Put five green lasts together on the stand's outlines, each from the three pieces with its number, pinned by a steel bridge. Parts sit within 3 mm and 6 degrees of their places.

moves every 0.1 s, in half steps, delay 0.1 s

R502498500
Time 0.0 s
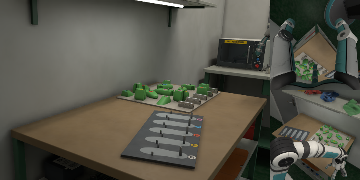C513 R691534635500600500438500421158t500410647i585472647m553573647r447573647l415472647e730407565

Ri502499499l498499499
Ri510497495l490497495
Ri519494489l481494489
Ri518494489l482494489
Ri516495489l484495489
Ri512496491l488496491
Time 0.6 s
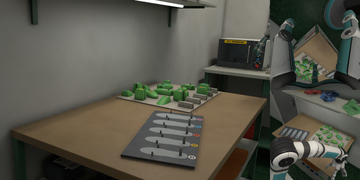C513 R690534635500600500438500421158t500410647i603466637m553573647r447573647l397466637e730407565

hold
hold
hold
R502504498
R502518498e500518500
R502534498e500536500
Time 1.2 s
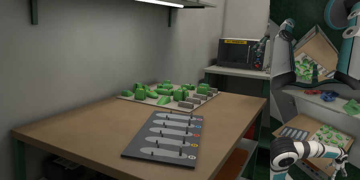C513 R690534635500600500438500421158t500410647i613463629m553573647r447573647l387463629e730408566

R504544500e500544502
R502546500e498542504
R502542500e498540502
R502538498e500538500
R502532498e502538496
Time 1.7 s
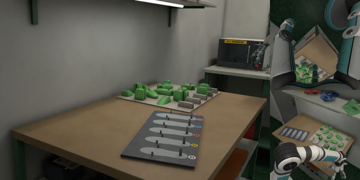C513 R690546635500600500438500421158t500410647i613463629m553573647r447573647l387463629e729418566

R502520500e505532491
hold
hold
hold
hold
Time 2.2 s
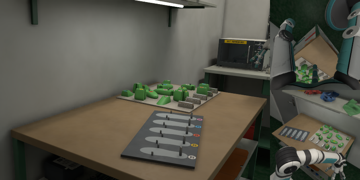C513 R691550635500600500438500421158t500410647i613463629m553573647r447573647l387463629e730425565

hold
R488502497t500503500m498498500r502498500
R468506498t500507500m496495500r504495500
R440510501t500509500m495492500r505492500
R416516502t500510500m494492500r506492500
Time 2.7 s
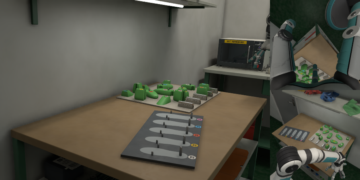C513 R687551635500600500438500421157t500413647i613463629m551570647r449570647l387463629e728426566

R396520502t500509500m494492500r506492500
R386522503t500507500m494492500r506492500
R381522502500502502500t500505500m494491500r506491500
R383522502t500505500m494491500r506491500
R384522504t500506500m494491500r506491500
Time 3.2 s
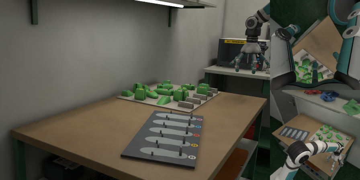C513 R658557635501600500438500422127t500427647i613463629m541557647r459557647l387463629e712435574

R382522504t500507500m493491500r507491500
R381522502t500508500m493491500r507491500
R383522502500502502500t500508500m493491500r507491500
R386526503t500508500m493491500r507491500
R392530505t500508500m494491500r506491500
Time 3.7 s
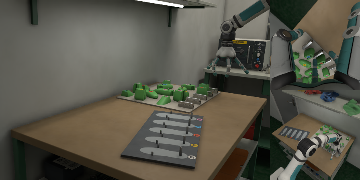C513 R624564636501600499437500422097t500438647i613463629m532544647r468544647l387463629e693452579

R410532503t500508500m497496500r503496500
R432534502t500509500m498497500r502497500
R460530503t500510500
R484524502t500504499m497496499r503496499
R496512500t500513496i498501502m492488496r508488496l502501502
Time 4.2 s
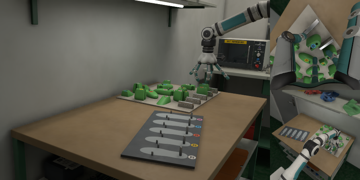C513 R602573636501600499437500422076t500451647i613463629m526536647r474536647l387463629e680474582

Rt500503500i500500499m500500499r500500499l500500499
Rt500506499i499500500m498498499r502498499l501500500
Rt500497502i501500499m504506502r496506502l499500499
hold
hold
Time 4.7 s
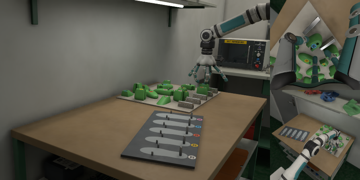C513 R601575636500600500437500422063t500459646i612464630m523532645r477532646l388464630e679476582

R506496501
hold
hold
R504498500
hold
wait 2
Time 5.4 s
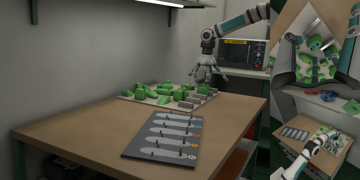C513 R601575636500600500437500422070t500457647i613464629m525535647r475535647l387464629e679475582

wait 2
R502504500502502502500t500504500m498497500r502497500
R502512500t500505500m497496500r503496500
R502522500t500505500m497496500r503496500
R502526500t500505500m497496500r503496500
R502524500t500505500m497496500r503496500
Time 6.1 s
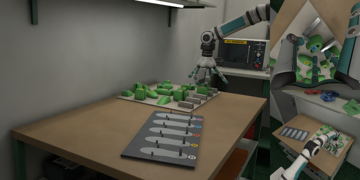C513 R601579636500600501436500423061t500462647i613464629m523531647r477531647l387464629e679476582

R502516500t500505500m497496500r503496500
Rt500505500m497496500r503496500
R504500500t500505500m497496500r503496500
Rt500505500m497496500r503496500
Rt500505500m497495500r503495500
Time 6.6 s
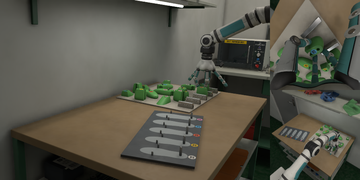C513 R601582636500600501436500423046t500470647i613464629m518526647r482526647l387464629e678478582

Rt500505500m497495500r503495500
Rt500505500m497495500r501499500
Rt500501500m497495500
Rt500500499m496495499r500500499
Rt500504498m498498498r503496498
Rt500508497i497501503m497497498r504493498l503501503
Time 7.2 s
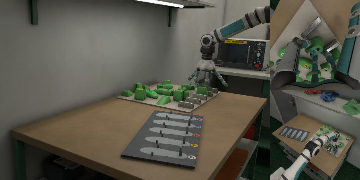C513 R601582636500600501436500423037t500474647i613464629m514520647r483524647l387464629e678478582

Rt500512496i494502505m496495497r505492497l506502505
Ri494502505m496493496l506502505
R502496502i494502505m497492496l506502505
R502480500i494502505r503493497l506502505
R502460500i494502505m498492497l506502505
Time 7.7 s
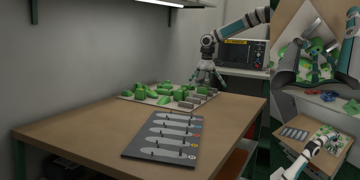C513 R601582636500600501436500423033t500476647i606466634m513520646r486522647l394466634e678479582

R504438500t500510495i494502504r502493497l506502504
R504426500i494502504l506502504
R504432500i494502504l506502504
R502452500i494502504m498492496l506502504
R502474502
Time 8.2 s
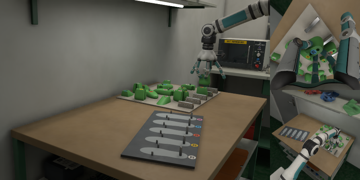C513 R601567636499600501436500423033t500476647i598468641m513520646r486522646l402468641e681470581

Ri498500501m499491496l502500501
hold
hold
Ri499500500m499492497r501492497 B502503501
B508510503
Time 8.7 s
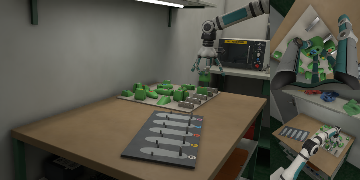C513 R601564636500600501436500423033t500475647i594469643m514519646r486522646l406469643e681470580

R500498498i499501500r500492497l501501500 B516521506
Ri498501501 B523531508
Ri497501501m500492497l502501501 B529539510
Rl503501501 B533545513
B535549514
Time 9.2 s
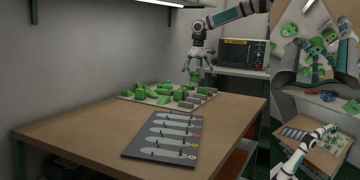C513 R583564628499600500438500421033t500475647i591470644m514519646r486521646l408470644e664470574

B536549513
B534546513
B530540512
B524533509
B518524506
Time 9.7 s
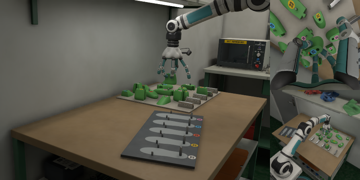C513 R546564610500600501442500418033t500475647i589471645m514519646r486521646l410471645e631469560

Rm501491497r499492498l501500500 B510513504
hold
hold
hold
hold
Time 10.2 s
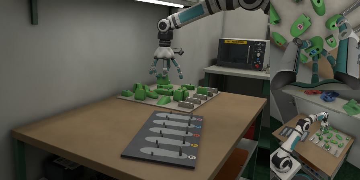C513 R538563605499600501443500418033t500475647i589471645m514519646r486521646l412471645e623469556

hold
hold
hold
hold
R505486491
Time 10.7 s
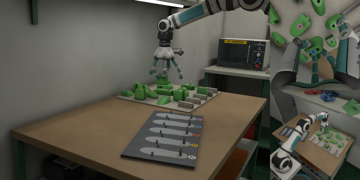C513 R538564605500600501443500418033t500475647i589471645m514519646r486521646l412471645e623470556

R505474477
R510472445500496500500
R514480414500492500500
R516488393500490500500
R518496383500490500500
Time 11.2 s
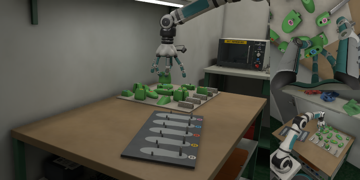C513 R540559590499600501447500415033t500475647i589471645m514519646r486521646l411471645e625460550

R518502379500490500500
R518504379500488500500m501492498r498492498
R520506379500488500500
R520506379498488500500
R518506379498488500500
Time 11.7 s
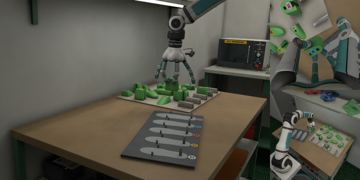C513 R545561556499600502456501410033t500475647i589471645m514519647r485521646l411471645e630446534

R518506381500488500500
R518504379500488500500
R518506379498488500500
R518510383498488500500
R519518387498490500500
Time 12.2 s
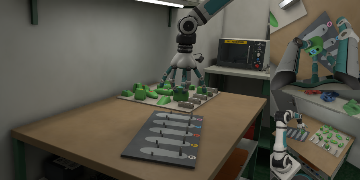C513 R549563523498600501467501406033t500475647i589471645m514519647r485521646l411471645e633441520

R515524406498492500500
R512530428500494500500
R507528459
R506524481498498500500
R504512496
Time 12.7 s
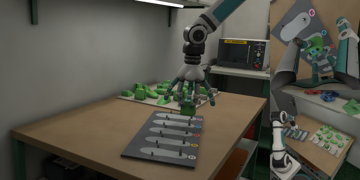C513 R552571503498600502472501404033t500475647i589471645m514519647r485521646l411471645e631442510

hold
hold
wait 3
R502500500
R502504500
R502508500
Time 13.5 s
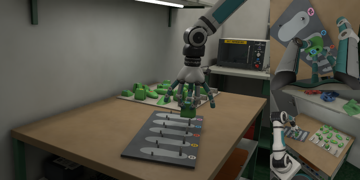C513 R552572502498600501473500404033t500475647i589471645m514519647r485521646l411471645e630443510

R502508500
R502506500
R502506500
hold
R502500500
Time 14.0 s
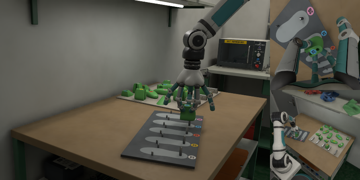C513 R552575502498600501473500404033t500475647i589471645m514519647r485521646l411471645e629445510

hold
hold
R504498502
hold
hold
R502504500
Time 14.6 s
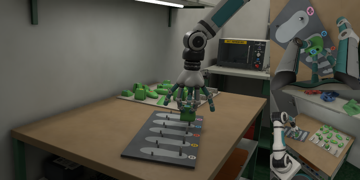C513 R552576502498600501473500404033t500475647i589471645m514519647r485521647l411471645e629445510

R502514502498498500500
R502522502
R502524500
R502516500
hold
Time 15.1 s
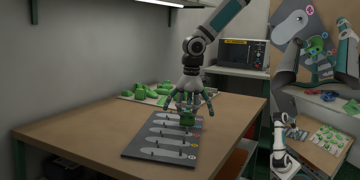C513 R552581502498600500474500404033t500475647i589471645m514519647r485521647l411471645e627447510

hold
Rt501508497m500494498r500495499
Rt500503499m500498499r500498499
R504496500t500499500m501500500r499500500
Rm501500500r499500500
Rt500499500m501501500r499501500
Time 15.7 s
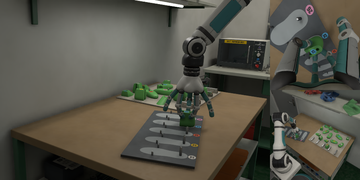C513 R552581502498600500474500404036t500473648i589471645m515520647r485522647l411471645e626447509

R502498502m501501500r499501500
Rt500497500i503499499m503503500r498503500l497499499
Rt500494499i510497495m504506500r496505500l490497495
Rt500493499i513496492m504506500r495506500l487496493
Rt500496499i513496492m503505500r497504500l487496492
Ri512496491r499501500l488496492
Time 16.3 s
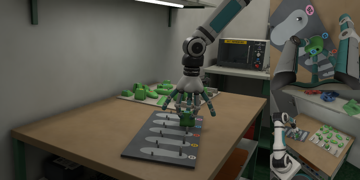C513 R552581502498600500474500404048t500468647i597468641m518525647r481526647l403469641e626447510

R502496500t500499500i510497492l490497492
R502484500t500496500i507498494m503504500r498503500l492497493
R502470502t500493500m504506500r496506500
R506456519500502500500t500490500m506508500r494508500
R507446543500506500500m505507500r495507500l498500499
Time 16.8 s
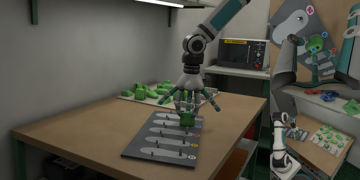C513 R552578502498600500474500404058t500462646i612464630m522530647r478530647l389464630e628446510

R509456575500510500500i501500499m503504500r497504500
R510472602500514500500
R511486613500518500500
R514494615500520500500
R513496613500520498500
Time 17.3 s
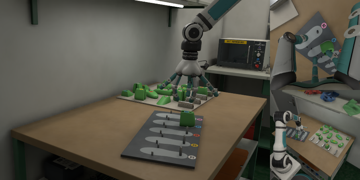C513 R553569524498600500463499407074t500455646i613464629m526536647r474536647l387464629e633441520

R513496613502518498500
R512498615502518500500
R514498615502520500500
R514498615502520500500
R512498615500518500500
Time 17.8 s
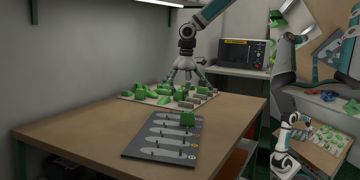C513 R556569556499600500446500416074t500455646i613464629m527536647r474536647l387464629e633442534

R511502611500518500500
R512506605502518500500
R510514589502514500500
R508518572502508500500
R507520545502504500500
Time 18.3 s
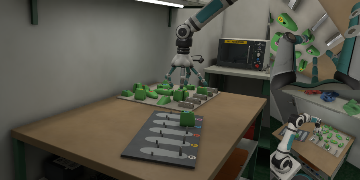C513 R558571586500600500433500426074t500455646i613464629m527536647r474536647l387464629e633449547

R505520522
R503512506500502502500
hold
hold
hold
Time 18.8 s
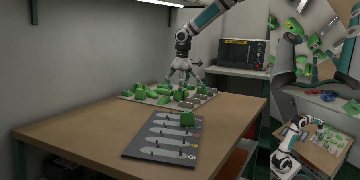C513 R559575592499600500431500427074t500455646i613464629m527536647r474536647l387464629e631452551

hold
hold
R502506502t500503500m498497500r502497500
R504514500t500505500m497496500r503495500
R504520500m497496500
R502524500t500505500m497496500r503495500
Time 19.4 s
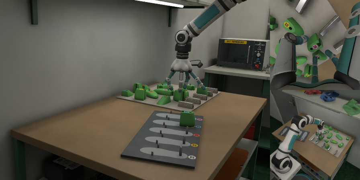C513 R559577592499600500431500427067t500459646i613464629m525534647r476533647l387464629e631453551

R502522502t500505500m497496500r503496500
R502516502t500505500m497496500r504496500
R502508500t500505500m497496500r504496500
Rt500505500m497496500r503496500
Rt500505500m497496500r503495500
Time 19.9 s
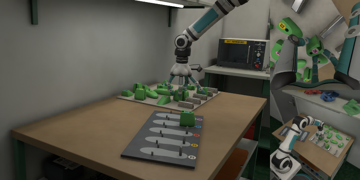C513 R559582592499600500431500427052t500466646i613464629m520528647r480527647l387464629e629456552

Rt500505500m497496500r503495500
Rt500505500m497496500r503495500
Rt500505500m497495500r503495500
Rt500505500m500500499r504495499
Rt500499500m500500499r504495500
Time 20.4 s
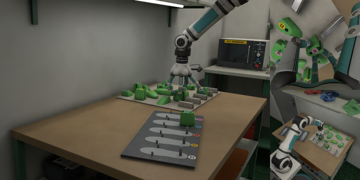C513 R559582592499600500431500427039t500473647i613464629m517524648r485521647l387464629e629456552

Rt500502499m498497499r501498499
Rt500505498i498500502m495493498r502496498l501500501
Rt500510496i494502505m494492497r504494496l505501504
R504498502t500510496m495492497r504493496l508502506
Ri494502505l506502505
Ri494502505l506502505
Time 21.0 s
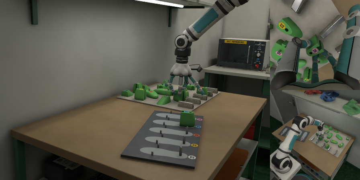C513 R559582592499600500431500427035t500474647i608465633m515523647r486519647l392465633e629456552

R502496500i494502505m497492497l506502504
R502482500t500507497i494502504m499494498r501495498l506502504
R502464500i494502504l506502504
R504438500i493502504l507502504
R504418496500504500500t500508497i493502504l507502504
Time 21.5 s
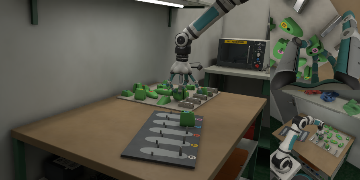C513 R559578592499600500431500427035t500473647i600468639m515522647r486519646l400468639e630454552

R503426473500524500500t500509496i494502503m498493497r501494497l506502503
R500448450500546500500t500510496i495502503r501493497l505502503
R501470441500560500500i495501502m498492497
R501484443500566500500l503501501
R502492445498568500500
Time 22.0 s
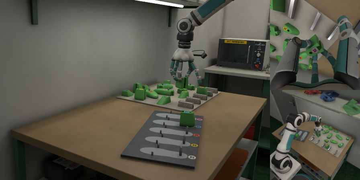C513 R559563583499600501412500452035t500473647i591471644m515522646r486519646l409471644e636444544

R502494445498568500500l501500500
R502494445500568500500
R502496445500568500500
R502498445498568500500
R502498445498568500500m499492497r500493497
